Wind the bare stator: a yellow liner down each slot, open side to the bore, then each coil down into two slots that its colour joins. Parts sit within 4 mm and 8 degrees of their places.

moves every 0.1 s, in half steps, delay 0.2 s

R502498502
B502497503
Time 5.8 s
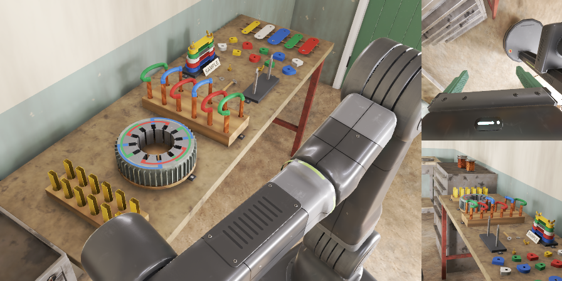C542 R484645294500600500582500558110e560563342

B508491509
R502500504 B516482518
B524472528
B530464536
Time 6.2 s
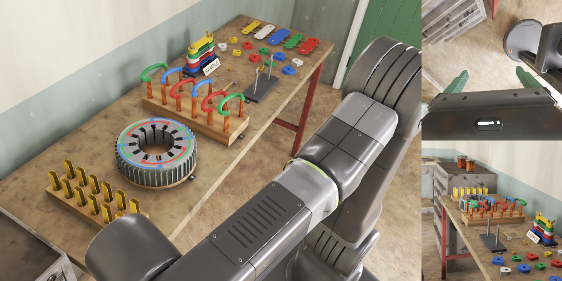C542 R486645296500600500580500560110e561563346

B536459542
B540455546
B543453549
B544452550
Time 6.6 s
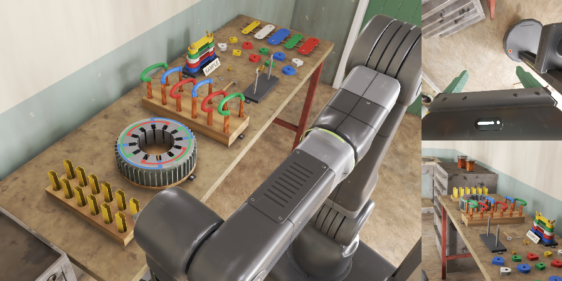C542 R498645307500600500572500569110e566563366

B543453549
B540456546
B536460541
B530466535
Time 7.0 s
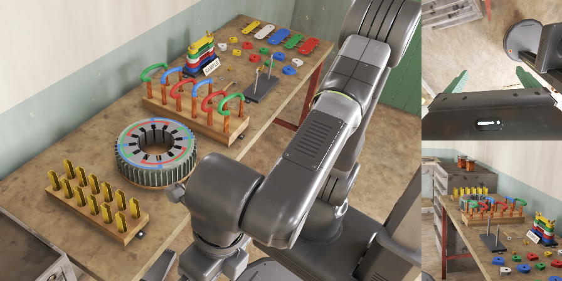C542 R510645322500600500561500579110e568563389

B523473528
B516481520
B508490510
hold
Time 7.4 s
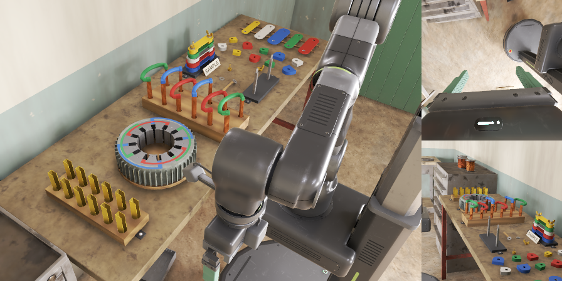C542 R516645331500600500554500584110e568563404

R500500498
hold
hold
R500498506500500500460
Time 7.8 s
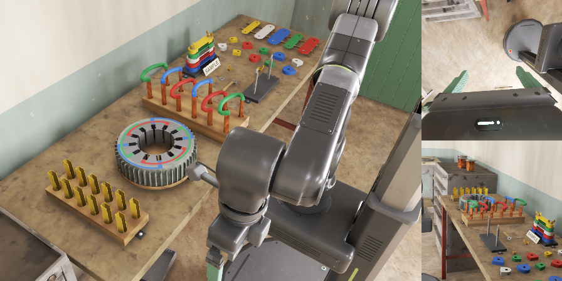C542 R516645331500600500554500584110e568563404

R493498514500500500460
R482500525500500500460
R465500546500500500460
R447500565500500500460
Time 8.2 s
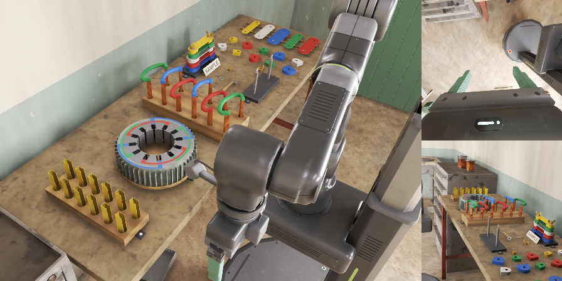C542 R514645334500600500554500584074e568563405

R434500582498500500460
R428506591500500500460
R425522595500500500474
R423538593
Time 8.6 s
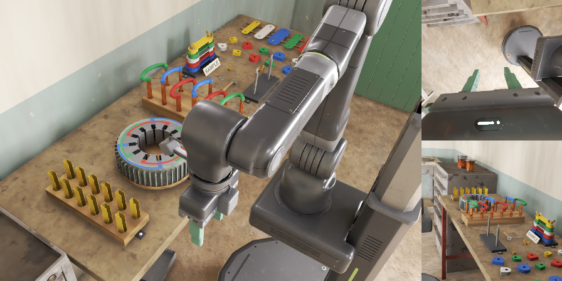C542 R501646350501600500554500584034e567562410

R423558593
R423574595502500502500
R425582595
R425586595
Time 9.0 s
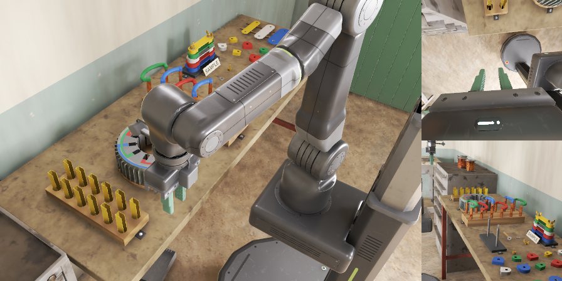C542 R484657369501600499554500584029e559563410

R423586595
R425584593
R432576586
R441562572
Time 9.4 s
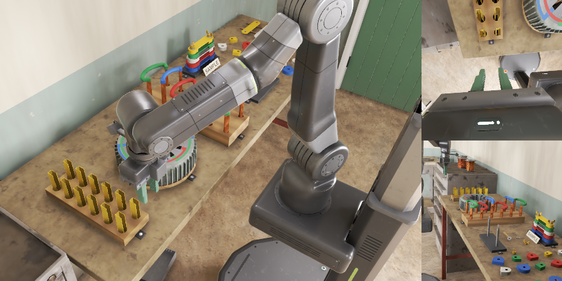C542 R468676389501600500554500584029e544568409

R458542551
R476526532
R489512515
hold
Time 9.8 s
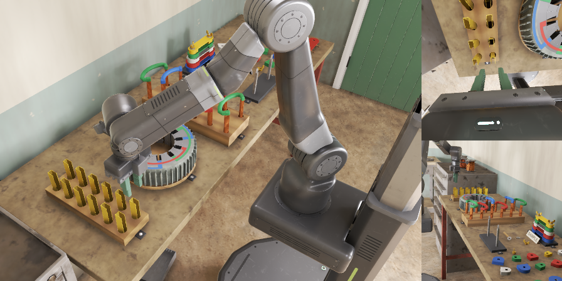C542 R458686401500600500554500584029e532572409

R502498500
hold
hold
hold
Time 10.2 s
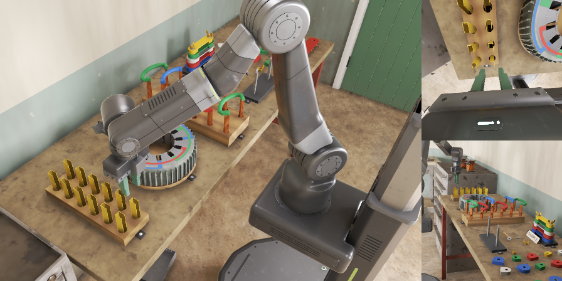C542 R458686402500600500554500584029e532572410

R504498500
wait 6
R504506502
R506516502
R504534502
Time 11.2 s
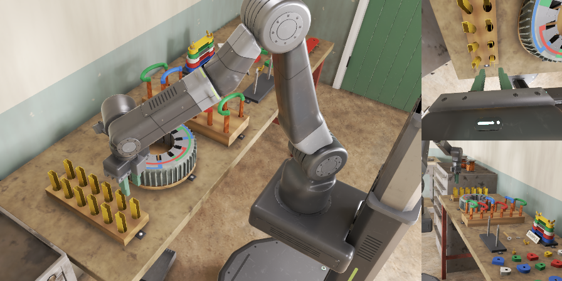C542 R458686401500600500554500584029e532572409

R502548502
R502554500
R504552500
R504538502
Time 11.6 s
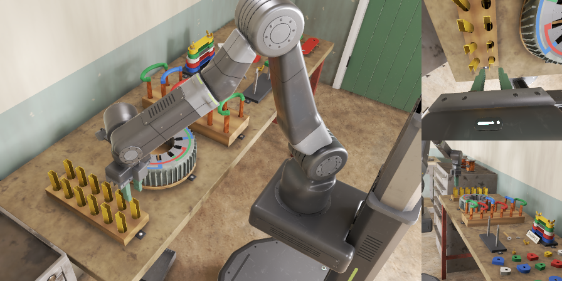C542 R458695402500600500554500584029e527575408

R502524502
hold
R502502500
hold
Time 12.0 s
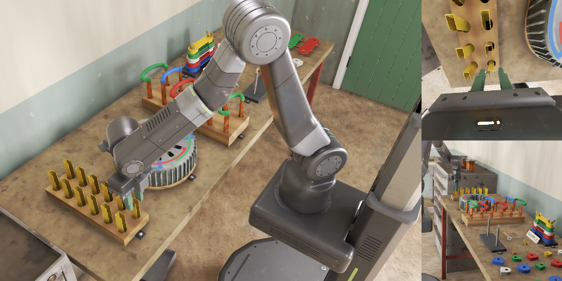C542 R459702402500600500554500584029e523577407

hold
R502498500500498500497
hold
hold
R502498502500500500497
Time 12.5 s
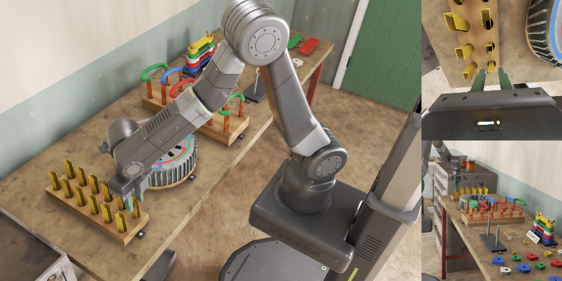C542 R459702402500600500553500585026e523577406

hold
R502498500500500500497
hold
R502500500500500500497
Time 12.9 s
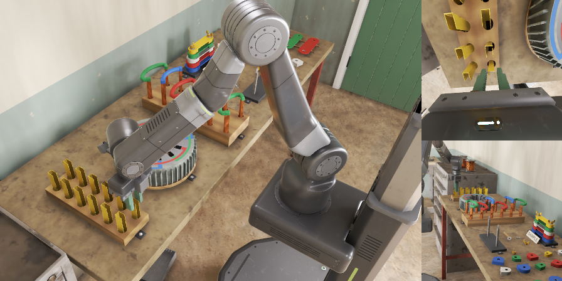C542 R459702402500600500553500585020e523577407

hold
R502498502500500502497
hold
R502498500498500500497
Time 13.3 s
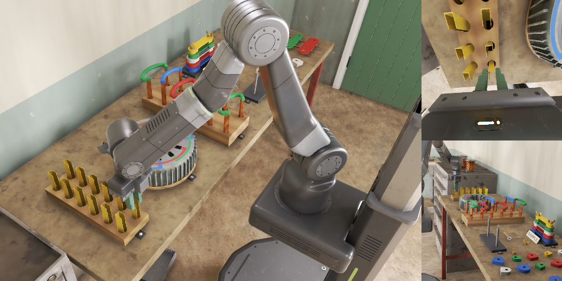C542 R459702402500600500553500585014e523577406

hold
hold
R502494502
R502482502
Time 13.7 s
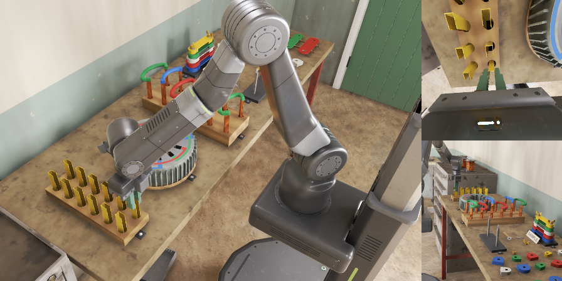C542 R459702402500600499553500585013e523577407

R502458502
R502432500
R499418510
R498422526502498498500
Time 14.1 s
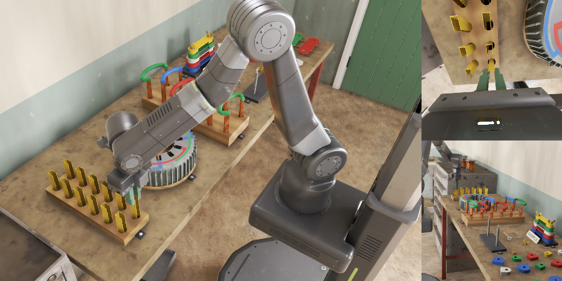C542 R458694402500600499553501585013e528574408

R492440552502494496500
R487466575500492494500
R481486597501490492500
R480496611503488490500
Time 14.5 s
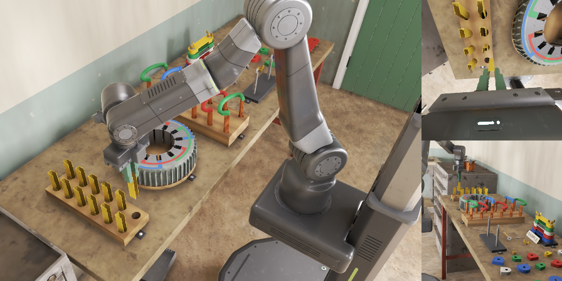C542 R457681412502600500550499587013e532571414

R480498617505486490500
R480500617505486490500
R480500617505488490500
R480500617505488492500
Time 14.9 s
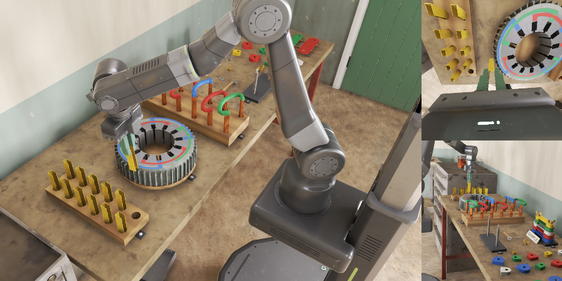C542 R452681436510600503541494591013e525575422

R482498611505488492500
R485498601505490492500
R487500577504492494500
R492504552502494496500
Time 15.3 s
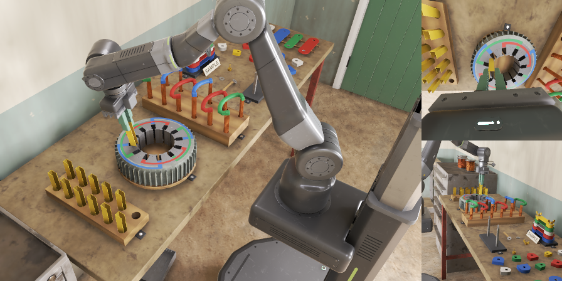C542 R447681460516599506533489594013e516580432

R498504526
R501502510
hold
R502498500502500500500
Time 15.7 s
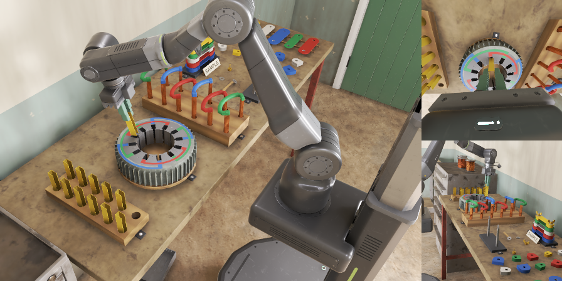C542 R446682467517598507530488595013e513583435

hold
hold
hold
R502500498500498502500
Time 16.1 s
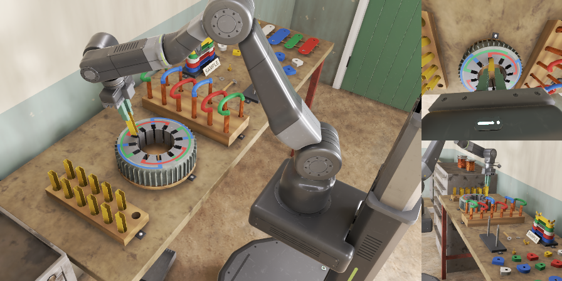C542 R446682467517598508530487595013e513583435

R504502496
R504506496
R502508498
R498504500
R496502500500500502500
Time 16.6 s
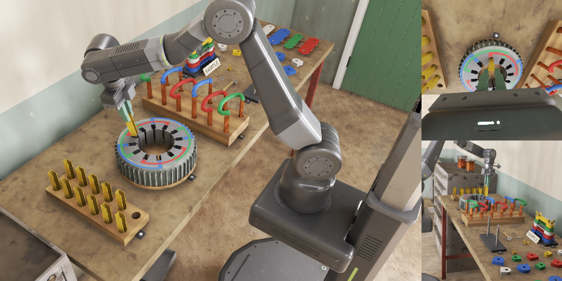C542 R446683467517598508529487595013e513583434

R504504500497500508500
R510506503493498514500
R510502503495498512500
hold
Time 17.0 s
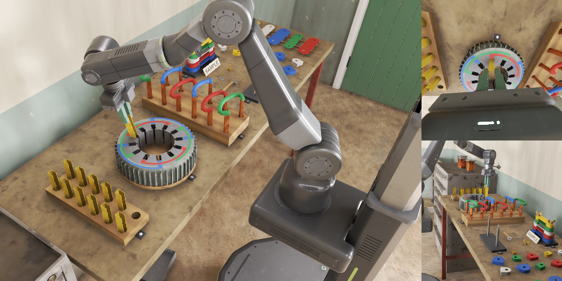C542 R446684467513599507529489595013e515581435

hold
R502498500
R504500500498500502500
R510510505495500510500
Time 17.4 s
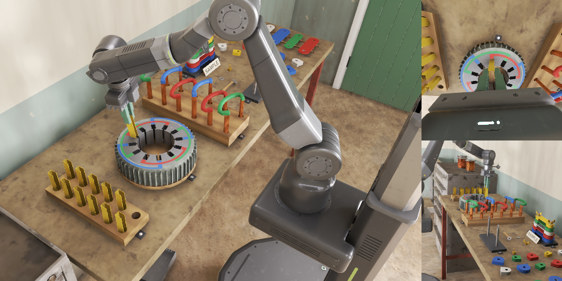C542 R446684467510599506529492595013e516581435

R516522507491500517500
R514540505493500516500
R510554503495500510500
R504556500
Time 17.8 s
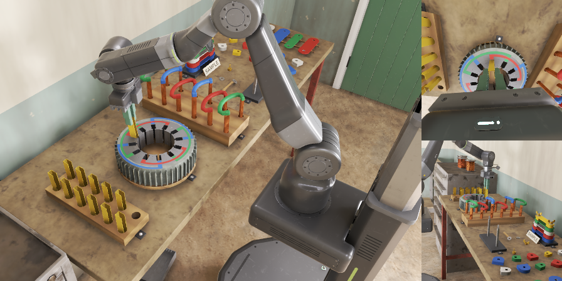C542 R448688468501600501529499596013e519579437

R502546500
R502530500
R502516500500500500511
hold
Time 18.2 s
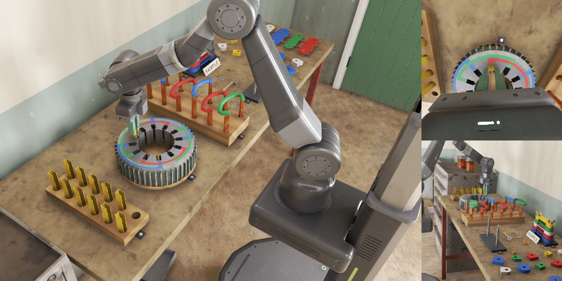C542 R449699468499600500529500596013e514582438

hold
hold
hold
hold
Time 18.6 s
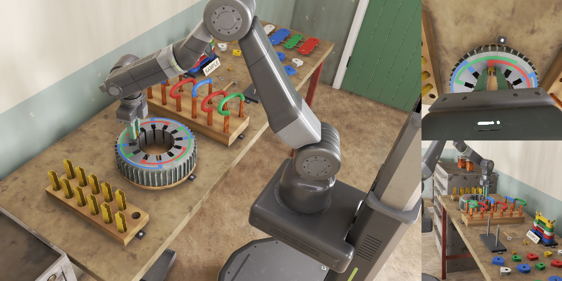C542 R449701468499600500529500596024e514583438

hold
hold
hold
R502486500
R502472500
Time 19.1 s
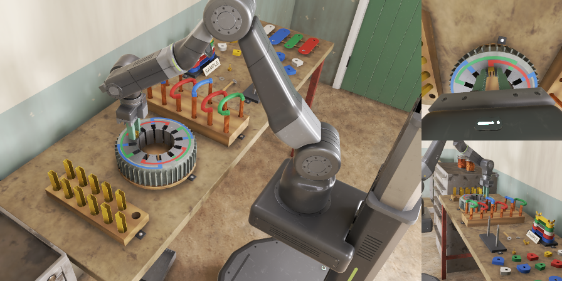C542 R449701468499600500529500596024e514583438

R504464498
R503466492500502500500
R502480472500504500500
R502492448500506500500
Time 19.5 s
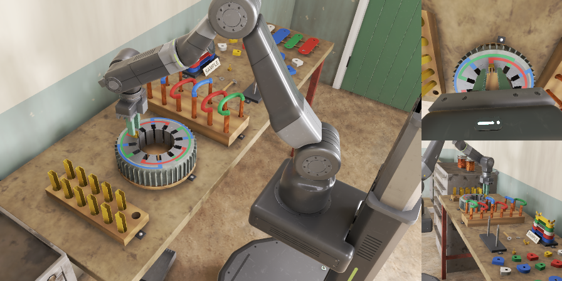C542 R449694468499600500530500595024e517580437

R500498418500510500500
R499500396500512500500
R500500384500514500500
R500498380500516500500
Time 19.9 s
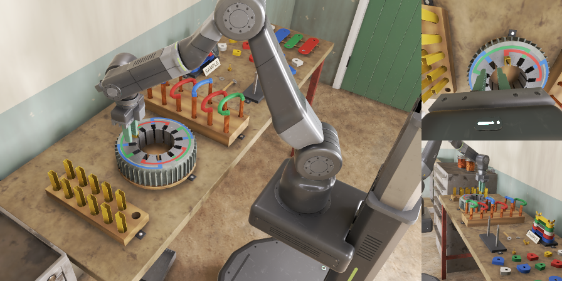C542 R448694451499600500536500593024e519578429

R500498378498516500500
R500498380498514500500
R502498390498514500500
R501500402498512500500
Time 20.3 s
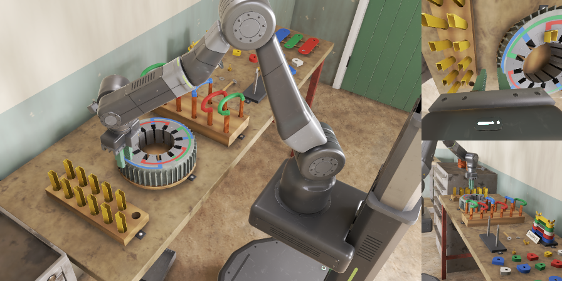C542 R448694425500600500547500588024e521577418

R501504428498508500500
R501510454500506500500
R501524480
R502536494498500500494
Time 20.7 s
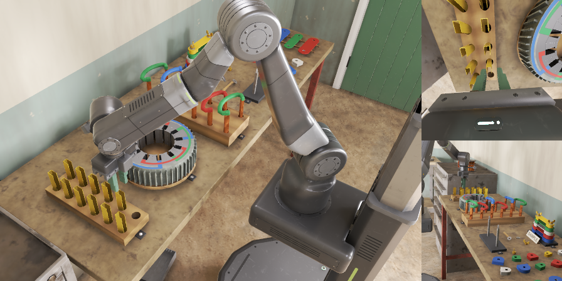C542 R448695409500600500553500585024e521578410

R502534502
R502522502
hold
R502502500
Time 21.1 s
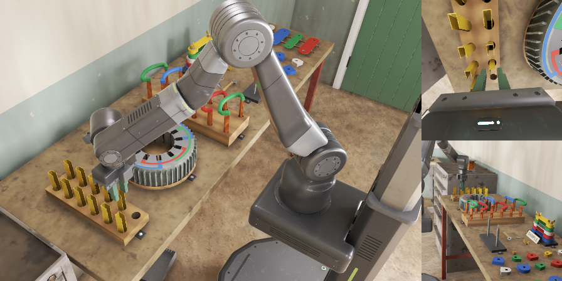C542 R448702408500600500553500585018e517581409

hold
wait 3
R502498502
R502498504500502500497
hold
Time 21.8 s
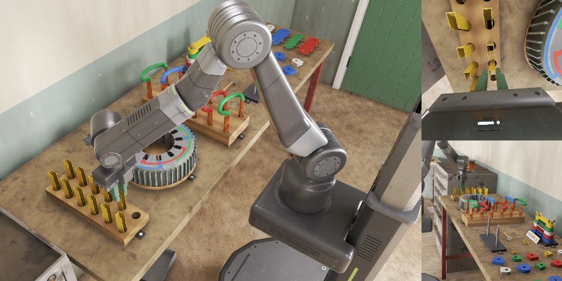C542 R448702408500600500553500585018e517581409

hold
hold
R504498500500498500497
hold
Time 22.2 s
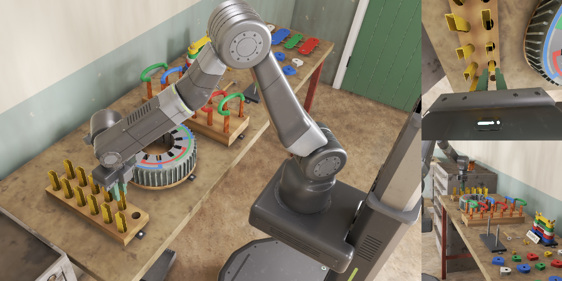C542 R448702408500600500554500584015e517581409

R502498500500500500497
hold
R502496500
R502484500
R502466500
R502438502
